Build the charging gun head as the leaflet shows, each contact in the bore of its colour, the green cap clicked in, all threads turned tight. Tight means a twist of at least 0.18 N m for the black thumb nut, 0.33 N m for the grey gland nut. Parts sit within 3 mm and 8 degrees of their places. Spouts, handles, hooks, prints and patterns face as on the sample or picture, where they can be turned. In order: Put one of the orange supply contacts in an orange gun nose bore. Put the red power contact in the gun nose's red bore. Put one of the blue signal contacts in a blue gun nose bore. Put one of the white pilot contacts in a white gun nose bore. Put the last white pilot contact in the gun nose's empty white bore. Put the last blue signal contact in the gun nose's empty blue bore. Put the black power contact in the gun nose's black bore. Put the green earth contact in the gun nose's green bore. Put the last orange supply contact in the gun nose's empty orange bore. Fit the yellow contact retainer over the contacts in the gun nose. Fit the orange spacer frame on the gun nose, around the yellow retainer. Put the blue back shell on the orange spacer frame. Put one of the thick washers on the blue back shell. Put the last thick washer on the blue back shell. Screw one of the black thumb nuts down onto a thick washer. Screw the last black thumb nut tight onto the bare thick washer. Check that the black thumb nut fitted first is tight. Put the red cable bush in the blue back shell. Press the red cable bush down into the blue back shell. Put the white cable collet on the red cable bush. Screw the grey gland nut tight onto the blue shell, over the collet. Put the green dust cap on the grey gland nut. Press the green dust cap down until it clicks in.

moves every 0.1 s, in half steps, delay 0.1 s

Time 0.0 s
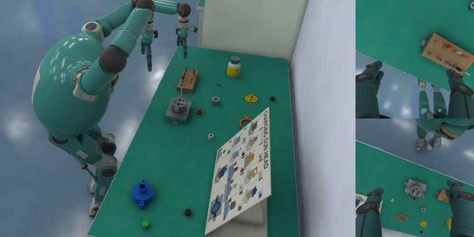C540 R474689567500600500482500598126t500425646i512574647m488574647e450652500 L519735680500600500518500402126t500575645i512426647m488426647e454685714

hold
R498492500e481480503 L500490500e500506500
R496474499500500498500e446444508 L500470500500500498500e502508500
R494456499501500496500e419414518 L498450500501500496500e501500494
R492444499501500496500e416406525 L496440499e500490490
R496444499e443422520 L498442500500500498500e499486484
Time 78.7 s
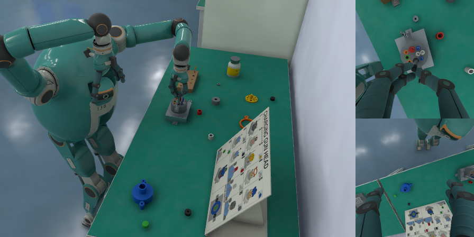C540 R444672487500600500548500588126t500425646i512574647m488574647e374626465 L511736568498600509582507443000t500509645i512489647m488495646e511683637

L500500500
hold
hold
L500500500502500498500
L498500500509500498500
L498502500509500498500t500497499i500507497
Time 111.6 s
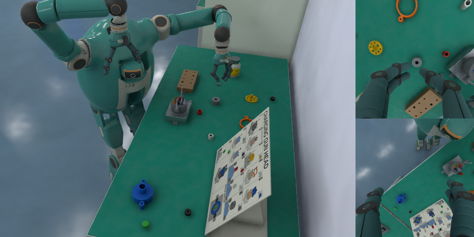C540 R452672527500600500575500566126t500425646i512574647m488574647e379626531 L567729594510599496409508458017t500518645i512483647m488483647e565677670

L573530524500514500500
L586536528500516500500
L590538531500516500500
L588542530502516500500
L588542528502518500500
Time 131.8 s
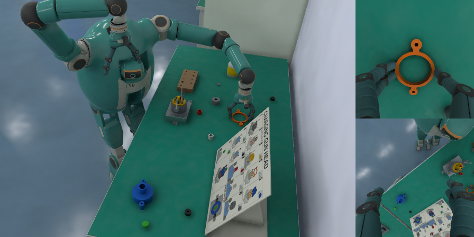C540 R452672528500600500575500566126t500425646i512574647m488574647e379626531 L590767567501600500400501502075t500548645i512455646m488455646e567699637

L500470500
L500456500500502500500
L497432504500504500500
L494416513500506500500
L481422539500506500500
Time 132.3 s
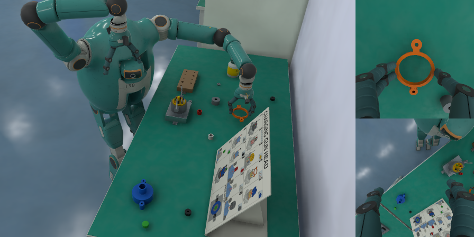C540 R453672528500600500575500566126t500425646i512574647m488574647e379626531 L590754567501600500400501504075t500548645i512455646m488455646e568692639

L468440565500506500500
L461454580500506502500
L460460584500506502500e494460590
L458464586502506500500e488456589
L458464586502506500500
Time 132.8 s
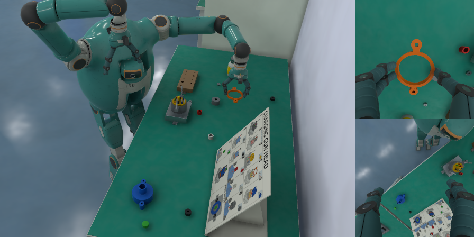C540 R453672528500600500575500566126t500425646i512574647m488574647e379626531 L581740586502600499400502510075t500548645i512455646m488455646e567682662

L458466586500506502500
L461464582500508502500
L464468573
L471474558502504502500
L479484539
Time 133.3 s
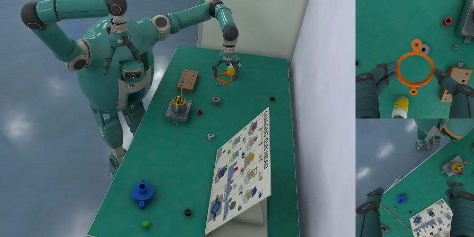C540 R452672528500600500575500566126t500425646i512574647m488574647e379626530 L570730607502600499401502515075t500548645i512455646m488455646e559671683

L487490524500502500500
L494496511
hold
hold
hold
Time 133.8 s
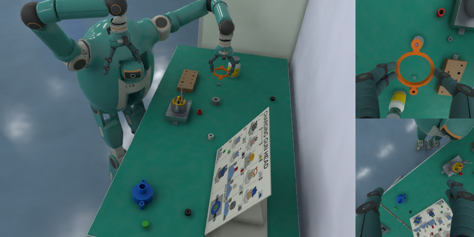C540 R453672528500600500575500566126t500425646i512574647m488574647e379626530 L568729612502600499401502516075t500548645i512455646m488455646e556669686

B500499500
B501496500
B502492500
B503488500
B504484500
B505480500
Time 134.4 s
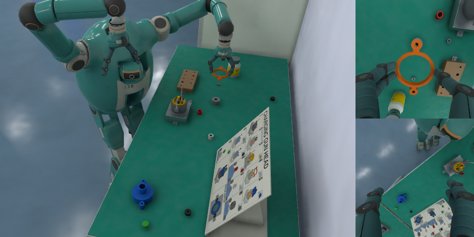C540 R450672524500600500575500566126t500425646i512574647m488574647e376626526 L565729609502600499401502516075t500548645i512455646m488455646e554669682

B505476501
B506473501
B507470500
B508468500
B508466500
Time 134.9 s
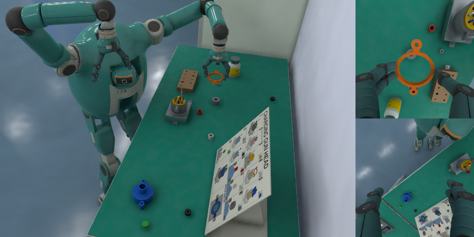C540 R442672513500600500575500566126t500425646i512574647m488574647e367626514 L557729597502600499401502516075t500548645i512455646m488455646e544669670

B508464501
B508463501
B509462500
B509462500
L502500500 B509462501
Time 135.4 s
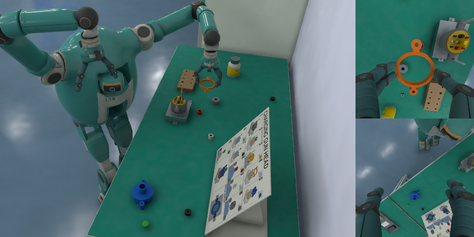C540 R430672496500600500575500566126t500425646i512574647m488574647e355626497 L545729581502600499401502516075t500548645i512455646m488455646e532669653

B509463501
B509464500
B508465500
B507467500
B507470501
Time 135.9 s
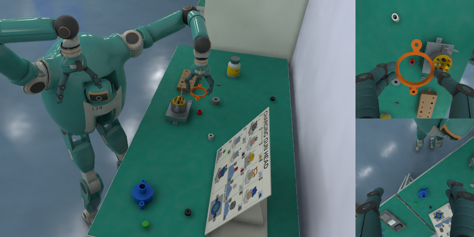C540 R418673479500600500575500566126t500425646i512574647m488574647e344626481 L533729564502600499401502516075t500548645i512455646m488455646e520669637

B507473501
B506476500
B505479500
B504482500
B503486500
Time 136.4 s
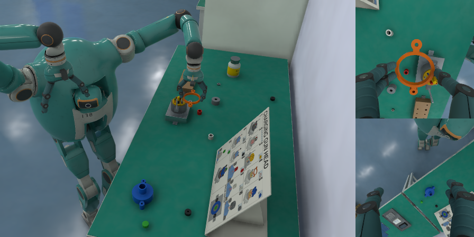C540 R410673468500600500575500566126t500425646i512574647m488574647e337626470 L525729553502600499401502516075t500548645i512455646m488455646e513669627

B502491500
B501495500
hold
hold
hold
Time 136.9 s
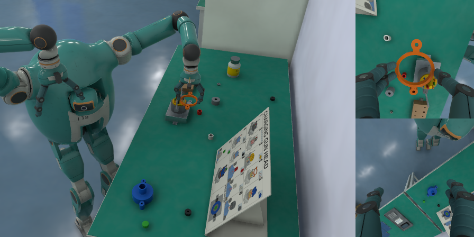C540 R408672465500600500575500566126t500425646i512574647m488574647e335626468 L523729551502600499401502516075t500548645i512455646m488455646e511669625

hold
hold
L494496513
L486494530500502500500
L475496557500506500500
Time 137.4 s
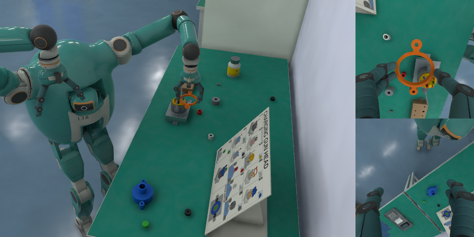C540 R408673465500600500575500566126t500425646i512574647m488574647e335626468 L522728553502600499401502517075t500548645i512455646m488455646e509667627

L466498575500508500500
L463500581500508500500
L467504571500506500500
L477510551
L487516528500502502500
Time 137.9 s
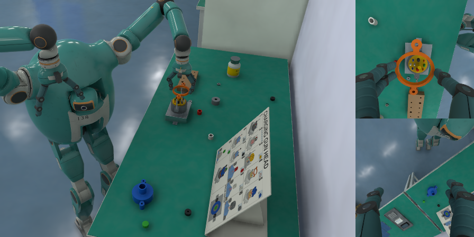C540 R408672465500600500575500566126t500425646i512574647m488574647e335626468 L513729572502600499403502522075t500548645i512455646m488455646e491655642

L494512511
L499504504
hold
hold
hold
hold
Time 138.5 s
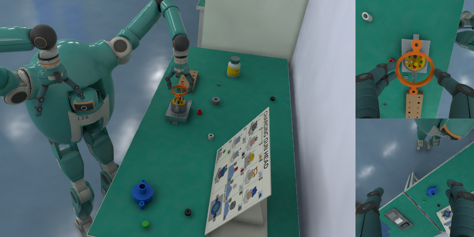C540 R408672465500600500575500566126t500425646i512574647m488574647e335626468 L513730573501600499403501523075t500548645i512455646m488455646e489654643

L502502500
L502504502502500500500
L500508502504500501500
L500510502
L500510502502500498500
L500506502
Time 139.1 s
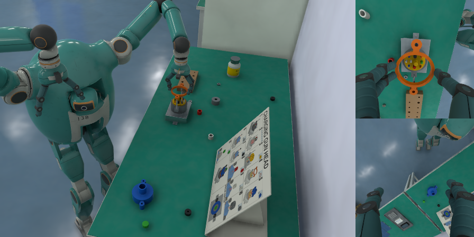C540 R408672465500600500575500566126t500425646i512574647m488574647e335626468 L513733574501600501403501523075t500548645i512455646m488455646e491654642

L500504500
L500504500
L500506500
hold
L500506500
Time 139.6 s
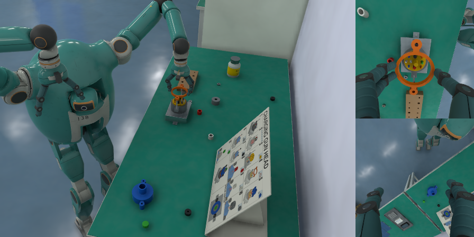C540 R408672465500600500575500566126t500425646i512574647m488574647e335626468 L513734574502600501403501523075t500548645i512455646m488455646e491654642

L500508500
L500510500
L500510500
L500512500
L500512500
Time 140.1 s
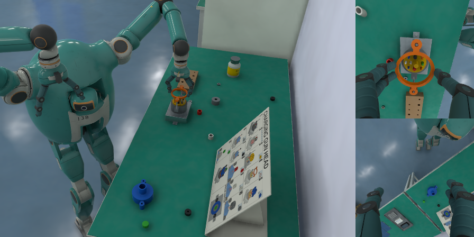C540 R408672465500600500575500566126t500425646i512574647m488574647e335626468 L513736574502600501403501523075t500548645i512455646m488455646e492655641

L500512498
L500510498
L500510500
L500512500
L500512500
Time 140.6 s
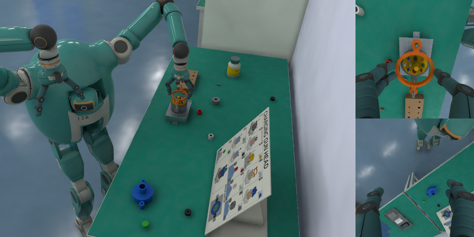C540 R408672465500600500575500566126t500425646i512574647m488574647e335626468 L513740574502600501403501523075t500548645i512455646m488455646e493656640

L500510500
L500510500
L500512500
L500512500
L500510500
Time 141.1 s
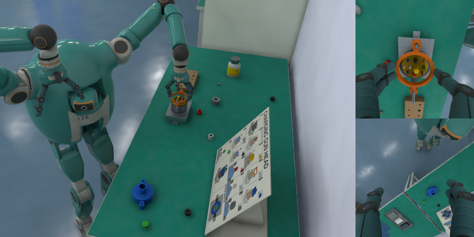C540 R408672465500600500575500566126t500425646i512574647m488574647e335626468 L513743574502600501403501523075t500548645i512455646m488455646e494656640

L500510500
L500512500
L500512500
L500510500
L500510500
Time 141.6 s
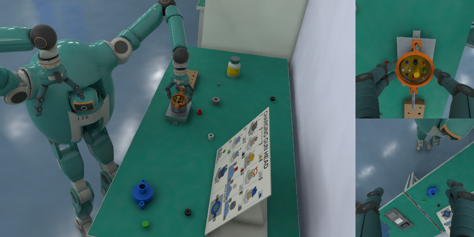C540 R408672465500600500575500566126t500425646i512574647m488574647e335626468 L513746574502600501403501523075t500548645i512455646m488455646e495657639

L500512500
L500510500
L500506500
L500504500
hold
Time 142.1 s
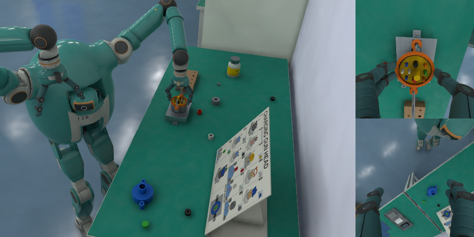C540 R408672465500600500575500566126t500425646i512574647m488574647e335626468 L513748574502600501403501523075t500548645i512455646m488455646e496658639

L500504500
hold
L500500500
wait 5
Lt500492500i500507500m500507500
Lt500497500i500503500m500503500
Lt500501500i500499500m500499500
Lt500502500i500498500m500498500
Lt500503500i500497500m500497500
Lt500504500i500496500m500496500
Lt500505500i500494500m500494500
L500500502t500502500
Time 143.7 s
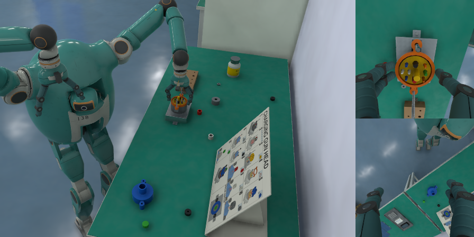C540 R408672465500600500575500566126t500425646i512574647m488574647e335626468 L513748574502600501403501523085t500553645i512451646m488451646e496658639

hold
hold
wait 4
L500482500
L500460498500498500500
L501428496
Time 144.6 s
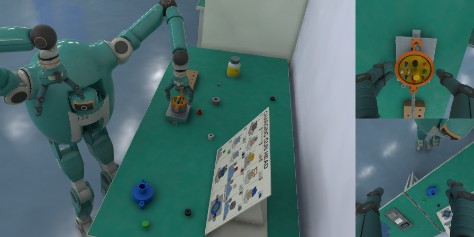C540 R408673465500600500575500566126t500425646i512574647m488574647e335626468 L513745574502600501403501523088t500554645i512448646m488448646e494656639

L498410487500496502500t500502500i500497500m500497500
L486430455t500503500
L474468420500496500500
L470498397502494500500
L469512391m500499500
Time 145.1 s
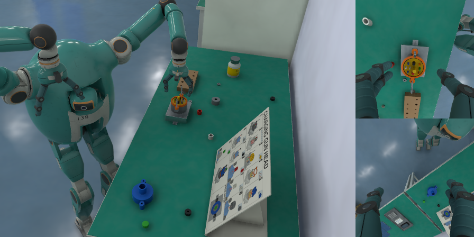C540 R408672465500600500575500566126t500425646i512574647m488574647e335626468 L509730562501600501402501519093t500556646i512445646m488445646e505663632

L467518390500496500500
L467516392498494500500e569570380
L465516392498494500500e551558375
L465518392500496500500
L465518390500496500500
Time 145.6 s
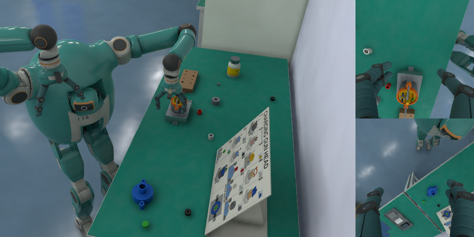C540 R408672465500600500575500566126t500425646i512574647m488574647e335626468 L499735529501600501401501514094t500556646i512445646m488445646e522682599

L467520392500496502500
L467516392498496502500
L467516392498494500500
L467516392498494500500
L467518392498496500500
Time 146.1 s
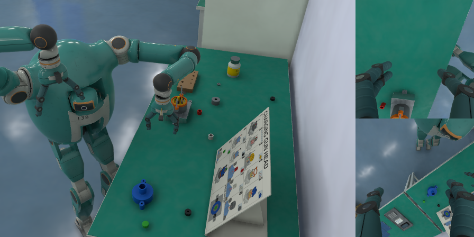C540 R408672465500600500575500566126t500425646i512574647m488574647e335626468 L491739503500600501400500509094t500556646i512445646m488445646e521691566

L467518392498496500500
L467516392498496500500
L467516392498494500500
L467518392498494500500e442498406
L467518392498496500500
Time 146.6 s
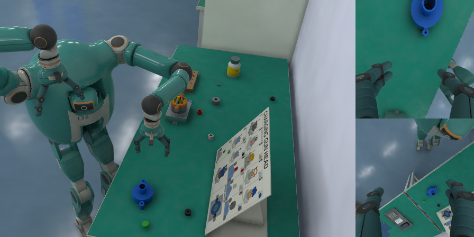C540 R408672465500600500575500566126t500425646i512574647m488574647e335626468 L482744474500600501400500504094t500556646i512445646m488445646e508694539

L469516393498496500500
L470514399498496500500
L473512414498496500500
L481510436
L489506459496498499500
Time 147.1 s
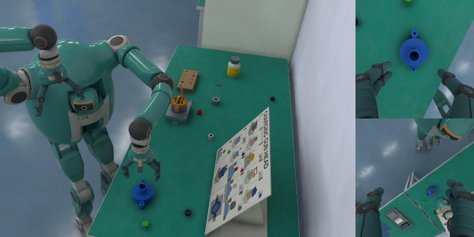C540 R408672465500600500575500566126t500425646i512574647m488574647e335626468 L474747448500600501400500501094t500556646i512445646m488445646e486693519

L495502481
L501500494
L502500498
L500502500500500500500
hold
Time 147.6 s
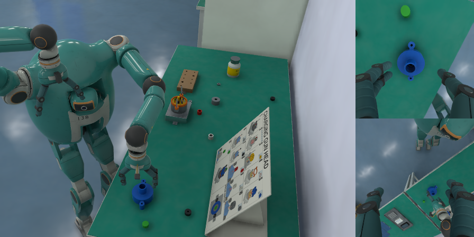C540 R408672465500600500575500566126t500425646i512574647m488574647e335626468 L473748444500600500400500500094t500556646i512445646m488445646e484693517

L500500500
hold
hold
L509504506500498500500
L519512509
L517532507
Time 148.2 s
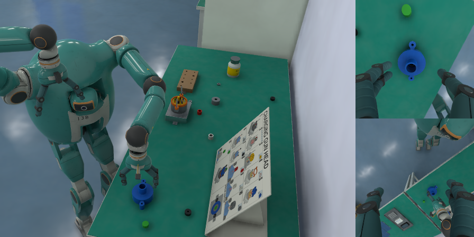C540 R408672465500600500575500566126t500425646i512574647m488574647e335626468 L475749445500600500400500499094t500556646i512445646m488445646e486694518

L508546503
L500544500
L500530500
L500524500
L500522500
